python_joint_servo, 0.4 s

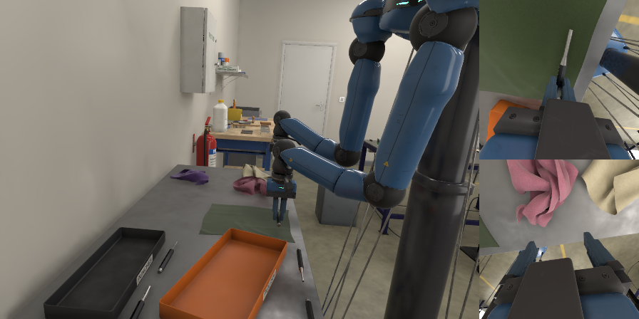R joints 40 -3 117 0 -114 -40, 326 -423 106, 0 0 -100, 0 -100 0, 94. L joints -45 3 99 0 -102 -46, 343 -49 46, 0 0 -100, -100 3 0, 13. Torso joints 785. Base. Camera 442 892 469, 4 -97 -24, -100 -6 5
right.servo_j([0.700, -0.057, 2.043, -0.001, -1.985, -0.701])
right.gripper.move(0.094)
left.servo_j([-0.789, 0.051, 1.732, -0.001, -1.786, -0.809])
left.gripper.move(0.013)
torso.move(0.785)
base.move(0.000, 0.000, 0.000)

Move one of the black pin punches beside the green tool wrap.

right.servo_j([0.701, -0.059, 2.045, -0.001, -1.985, -0.701])
left.servo_j([-0.750, 0.181, 1.522, -0.002, -1.703, -0.847])
left.gripper.move(0.000)
